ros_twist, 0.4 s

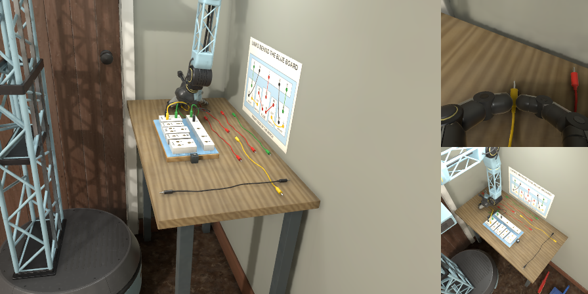R 508 276 10, -16 69 -70, 93 35 14, 3, tips 0 -15 158, 30 121 160, 0 12 161, -30 122 160. Camera 265 -1342 616, 24 86 -44, 97 -23 8

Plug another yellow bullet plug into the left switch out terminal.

twist: {linear: {x: 0.000, y: 0.000, z: 0.000}, angular: {x: 0.00, y: 0.00, z: 0.00}}
gripper: {position: 0.000}
thumb: {thumb_x: 0.000, thumb_y: 0.011, thumb_z: -0.008}
index: {index_x: 0.000, index_y: -0.022, index_z: 0.015}
middle: {middle_x: 0.000, middle_y: -0.015, middle_z: -0.012}
ring: {ring_x: 0.000, ring_y: -0.025, ring_z: 0.019}
